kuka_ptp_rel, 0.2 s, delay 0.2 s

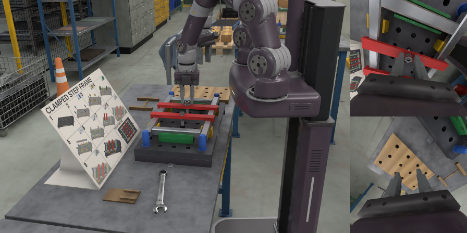R joints 48 -3 27 125 0 31 0, 233 -384 180, 0 0 -100, 75 67 0, 42. L joints -46 19 33 98 0 29 132, 315 -71 106, 1 0 -100, -100 6 -1, 27. Torso joints 728. Base. Camera 316 1304 643, 3 -91 -40, -100 -2 -3

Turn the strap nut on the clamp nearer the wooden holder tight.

L: GRIP(12.9)
